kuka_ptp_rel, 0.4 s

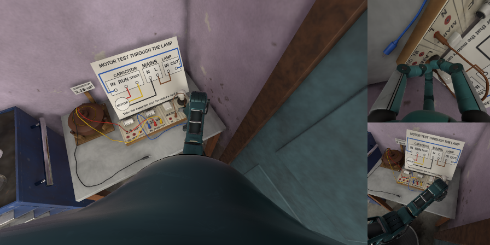R joints 3 21 82 -1 -96 -40, 595 31 78, 59 37 -72, 54 48 69, 0, tips 0 0 145, 10 6 150, -10 6 150. Torso joints 741. Camera 96 5 818, 49 4 -87, 8 -100 0

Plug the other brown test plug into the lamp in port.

PTP_REL {A1 2.37, A2 -3.25, A3 1.09, A4 5.25, A5 5.21, A6 1.08}
GRIP(10.0)
